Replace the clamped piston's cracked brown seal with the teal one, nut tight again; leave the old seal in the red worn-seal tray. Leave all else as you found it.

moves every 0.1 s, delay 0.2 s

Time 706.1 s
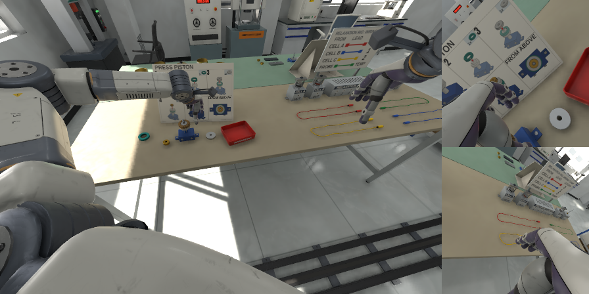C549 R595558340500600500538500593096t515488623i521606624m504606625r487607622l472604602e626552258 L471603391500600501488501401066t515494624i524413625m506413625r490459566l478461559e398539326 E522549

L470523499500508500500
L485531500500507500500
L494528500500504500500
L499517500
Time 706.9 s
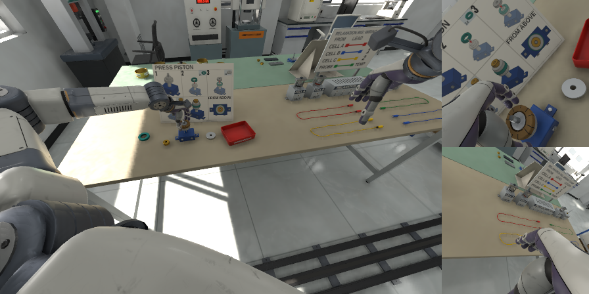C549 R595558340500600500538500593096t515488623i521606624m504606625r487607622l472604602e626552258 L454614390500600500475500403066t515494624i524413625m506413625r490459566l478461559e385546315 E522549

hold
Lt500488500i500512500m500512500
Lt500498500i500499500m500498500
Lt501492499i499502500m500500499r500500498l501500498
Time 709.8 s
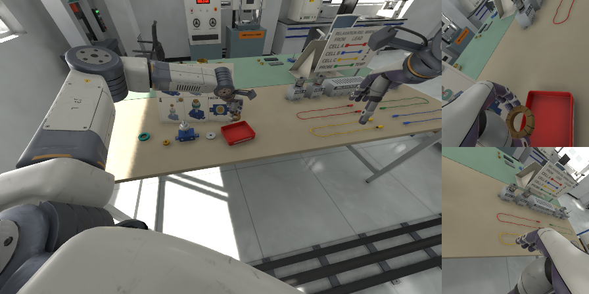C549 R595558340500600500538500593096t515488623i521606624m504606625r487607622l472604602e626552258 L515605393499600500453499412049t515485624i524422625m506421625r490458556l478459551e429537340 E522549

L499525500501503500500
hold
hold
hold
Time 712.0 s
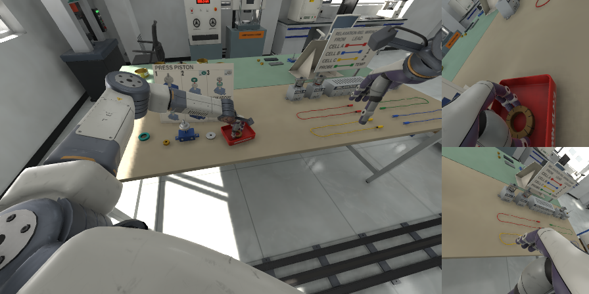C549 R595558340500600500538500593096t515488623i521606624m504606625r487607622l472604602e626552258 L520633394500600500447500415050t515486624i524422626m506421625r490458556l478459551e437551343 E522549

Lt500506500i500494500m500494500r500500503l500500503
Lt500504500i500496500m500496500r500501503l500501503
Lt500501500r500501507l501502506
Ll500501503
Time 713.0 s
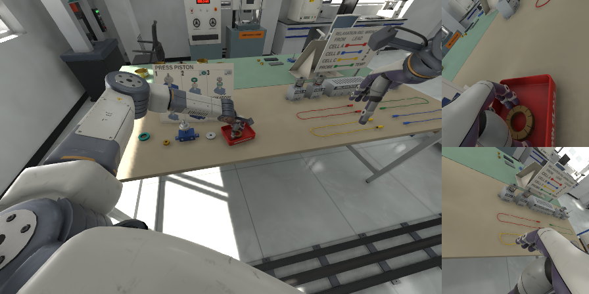C549 R595558340500600500538500593096t515488623i521606624m504606625r487607622l472604602e626552258 L520633394500600500447500415062t515492624i524415626m506414625r490460565l478460558e437552343 E522549

L500472500500498500500
L493458500500496499500
L481453499500495500500e477475494
L467459499499494500500e469476491
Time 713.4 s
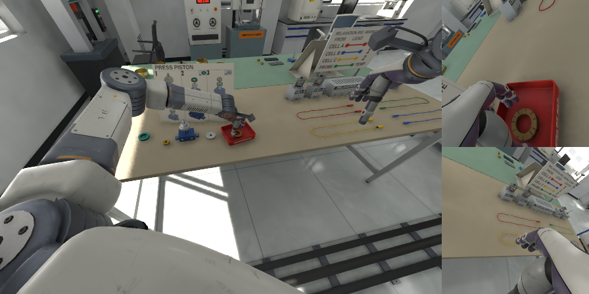C549 R595558340500600500538500593096t515488623i521606624m504606625r487607622l472604602e626552257 L520626394500600500449500414070t515496624i524410626m506410625r490460566l479460559e436549342 E522549

L456468499499493500500e460482487
L448479498499493500500e456488484
L445486498500493500500e456493482
L444490498500493500500
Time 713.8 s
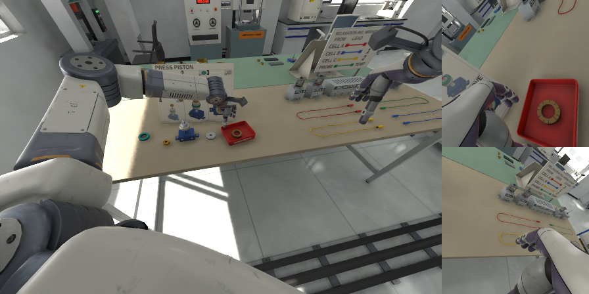C549 R595558340500600500538500593096t515488623i521606624m504606625r487607622l472604602e626552258 L506611393500600500457500410072t515496624i524410626m506410625r490460566l479460559e424540339 E522549

L443493498500493501500
L444496498499494501500
L444499498499493500500
L443500498500493500500e463506472
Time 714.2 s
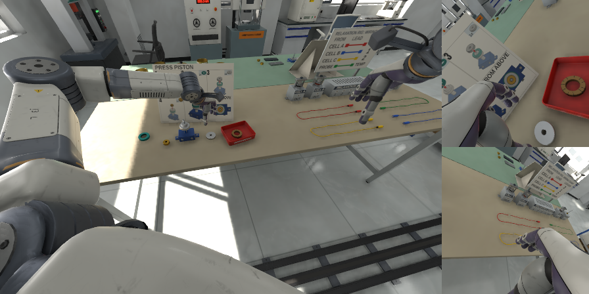C549 R595558340500600500538500593096t515488623i521606624m504606625r487607622l472604602e627552258 L486607393500600501465501406072t515496624i524410626m506410625r490460566l479460559e405539331 E522549

L443500498500493500500e466506471
L443499498500493500500e468509470
L444500498500493500500e471511470
L443500498500493501500
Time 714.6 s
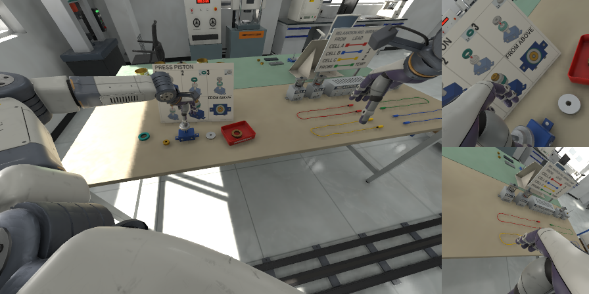C549 R595558340500600500538500593096t515488623i521606624m504606625r487607622l472604602e626552258 L460606392501600500476500403072t515496624i524410626m506410625r490460566l479460559e390542319 E522549

L442501498499493501500
L443502498499493500500
L443503498500493500500
L443505498500493500500
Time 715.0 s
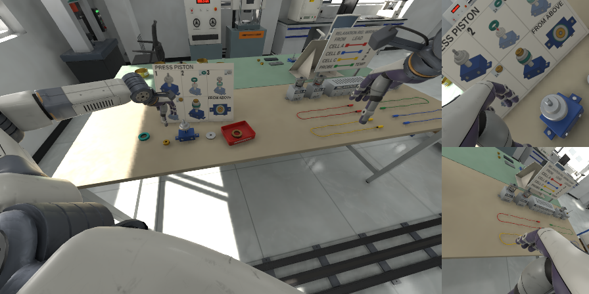C549 R595558340500600500538500593096t515488623i521606624m504606625r487607622l472604602e626552258 L436607391500600500485500401072t515496624i524410626m506410625r490460566l479460559e378547307 E522549

L443508498500493500500
L446514498500493500500
L449522498500493501500
L459528499500494501500
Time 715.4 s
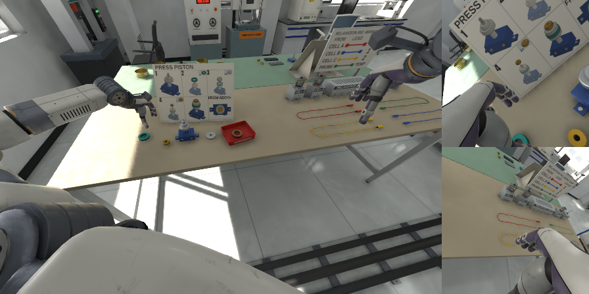C549 R595558340500600500538500593096t515488623i521606624m504606625r487607622l472604602e626552258 L413609390501600500495500400072t515496624i524410626m506410625r490460566l479460559e371552295 E522549

L474533499500494501500
L487528499500495500500
L496515500
hold
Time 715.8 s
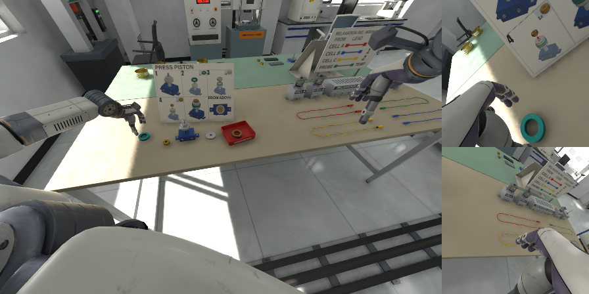C549 R595558340500600500538500593096t515488623i521606624m504606625r487607622l472604602e627552258 L399621390500600500504500400072t515496624i524410626m506410625r490460566l479460559e369555290 E522549

hold
hold
hold
L500515501t500496500i500504500m500504500
L500528501i500501500m500502500
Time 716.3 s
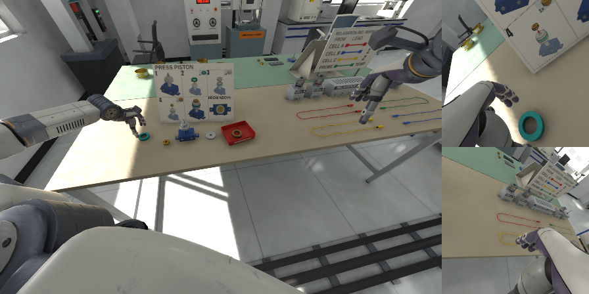C549 R595558340500600500538500593096t515488623i521606624m504606625r487607622l472604602e626552258 L398623390500600500505500400072t515496624i524410626m506410625r490460566l479460559e369554291 E522549

L500529500i500503500m500503500
L500521500t500496500m500502500
L500511500t501500500
Lt500501500
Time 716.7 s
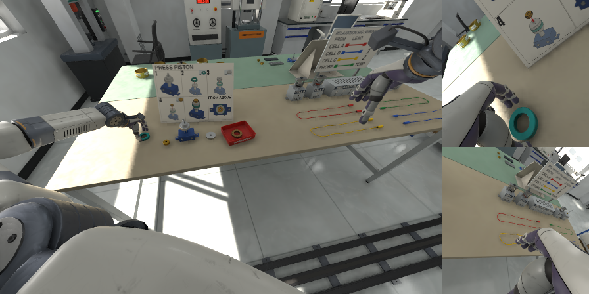C549 R595558340500600500538500593096t515488623i521606624m504606625r487607622l472604602e626552257 L398632390500600500505500400065t515493624i524413626m506413625r490460566l479460559e370554293 E522549

hold
Lt500494500i500505500m500506500
Lt500488500i500511500m500512500
Li500511500m500512500
Lt500499500i500500499m500501500
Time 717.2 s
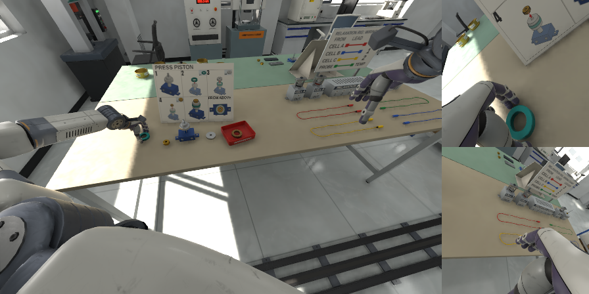C549 R595558340500600500538500593096t515488623i521606624m504606625r487607622l472604602e626552258 L398634390500600500505500400062t515491624i524415626m506415625r490460566l479460559e371554294 E522549

Lt500495499i499499499m500500499r500500499
Lt501489499i499501500m500502499r500500497l500500497
Lt501488499i499505500m500505499
Lt501488498i500508499m500509498r500500497
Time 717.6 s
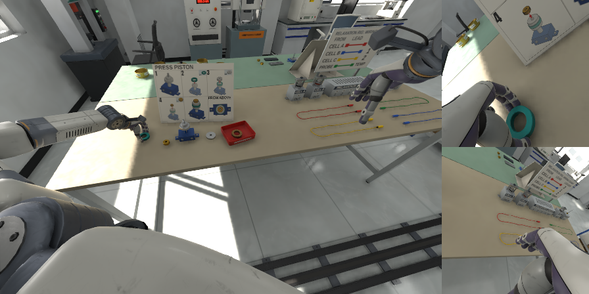C549 R595558340500600500538500593096t515488623i521606624m504606625r487607622l472604602e626552258 L398634390500600500505500400051t515486625i524420625m506421625r490460566l479460559e371554294 E522549

Lt500488498i500509499r500500497l501499498
Ll501499498
Li499506500r500500497l500499498
Ll500500498
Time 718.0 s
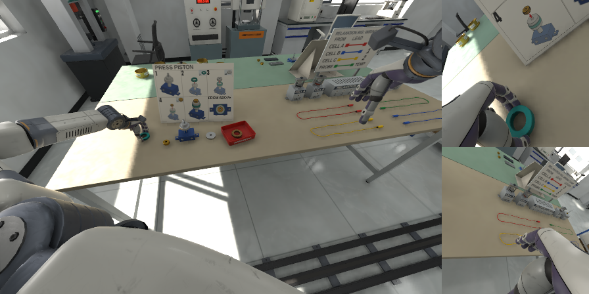C549 R595558340500600500538500593096t515488623i521606624m504606625r487607622l472604602e626552258 L398634390500600500505500400047t515484624i524422625m506422625r490460562l479460556e371554294 E522549

L500495500t501487498r500499497l500500498
L500486500500499500500
L503473500500498500500i500506499r500499498l500499498
L507460500500497500500
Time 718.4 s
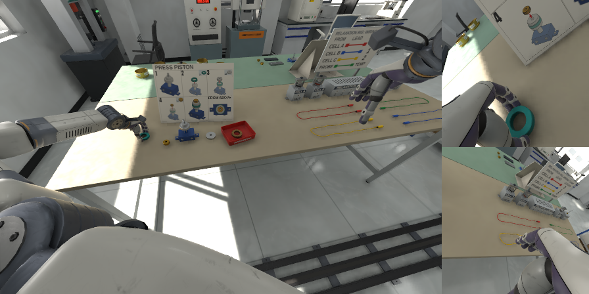C549 R595558340500600500538500593096t515488623i521606624m504606625r487607622l472604602e626552258 L398633390500600500505500400046t515483624i523422625m506423625r490460559l479459553e371554294 E522549

L514454500500496500500
L522453500500496500500r499499499
L532458500500496500500
L540465501500497500500
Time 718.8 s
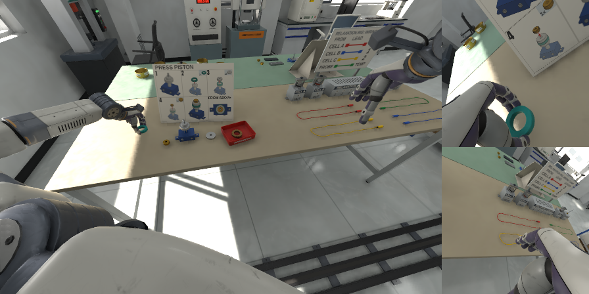C549 R595558340500600500538500593096t515488623i521606624m504606625r487607622l472604602e627552258 L401619390500600500509500400046t515483624i524423625m506423625r490459557l478458551e370554291 E522549

L546473501500497500500
L550480501500496500500
L553486501499496500500
L555492501499496500500e522483533
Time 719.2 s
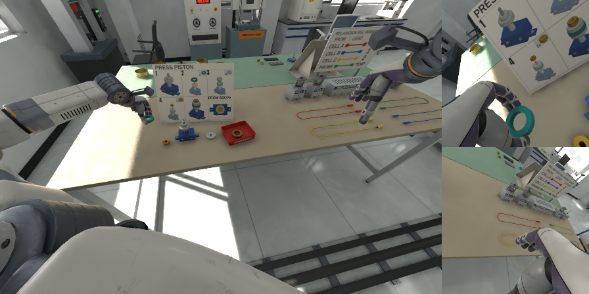C549 R595558340500600500538500593096t515488623i521606624m504606625r487607622l472604602e626552258 L416604390500600501514501401046t515483624i524423625m506423625r490458556l478458551e372552296 E522549

L554496501500496500500e525484535
L554498501500496501500e527485534
L549506500499497500500e528491532
L538512501500497500500e524494525
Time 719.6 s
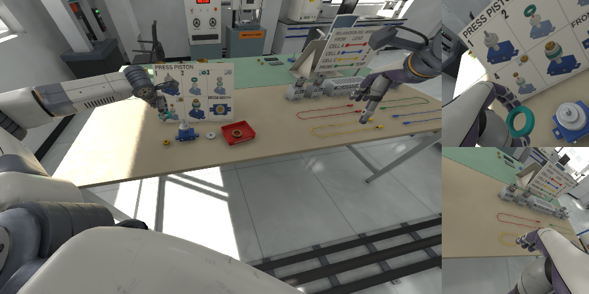C549 R595558340500600500538500593096t515488623i521606624m504606625r487607622l472604602e626552258 L438600390500600501520500402046t515483624i524423625m506423625r490458556l478458551e380546309 E522549

L524512501
L510507500500499500500
hold
hold
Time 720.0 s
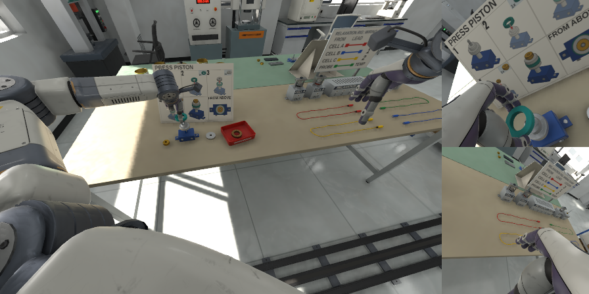C549 R595559340500600500538500593096t515488623i521606624m504606625r487607622l472604602e626552257 L454604390500600500524500403046t515483624i524423625m506423625r490458556l478458551e390543320 E522549

hold
L501510500
L502519499
L501520499
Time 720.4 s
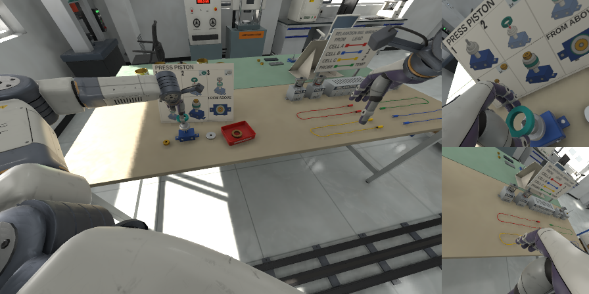C549 R595558340500600500538500593096t515488623i521606624m504606625r487607622l472604602e627552258 L454604390500600500524500403046t515483624i524423625m506423625r490458556l478458551e391544321 E522549

L501515500
L500511500
L500510500
L500506500
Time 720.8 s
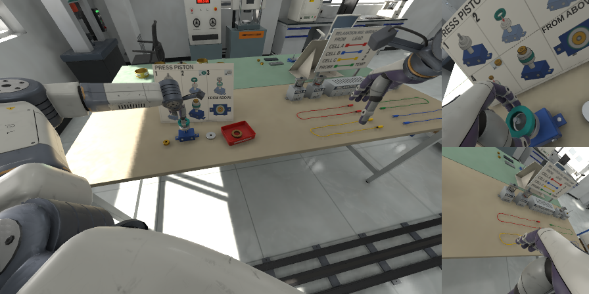C549 R595558340500600500538500593096t515488623i521606624m504606625r487607622l472604602e627552257 L455611390500600500524500403047t515484624i524422625m506422625r490458556l478458551e392546322 E522549

hold
hold
hold
hold
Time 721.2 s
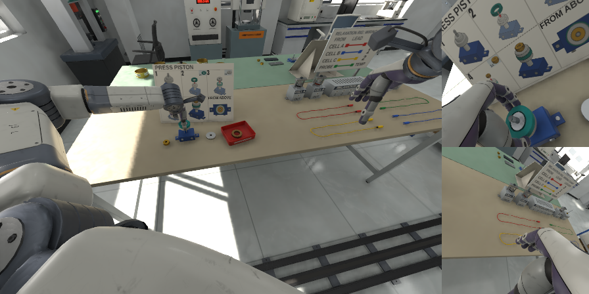C549 R595558340500600500538500593096t515488623i521606624m504606625r487607622l472604602e626552258 L455614390500600500524500403048t515485624i524422625m506422625r490458556l478458551e392546322 E522549

hold
L501501499
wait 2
Lt501490499i499505499m500506499r500499500
Lt500497500i500502500m500502500
Lt500501500i500499500m500499500r500501500
Lt500503500i500497500m500497500r500501500
Lt500505500i500495500m500495500
L500500500t500506500i500494500m500494500r500500503l500500503
Lt500504500i500497500m500497500r500501504l500501503
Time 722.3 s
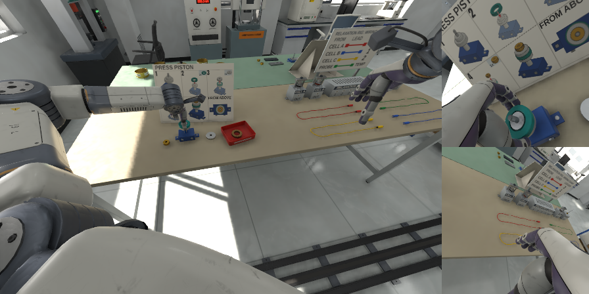C549 R595558340500600500538500593096t515488623i521606624m504606625r487607622l472604602e627552258 L455614390500600500524500403054t515487624i524419625m506418625r490458556l478458551e392546322 E522549

Lr500501507l501502506
L499497500t500503500i500497500m500498500
L500484500500499500500r500500504l500500503
L503471500m500498500r500500502l500500502
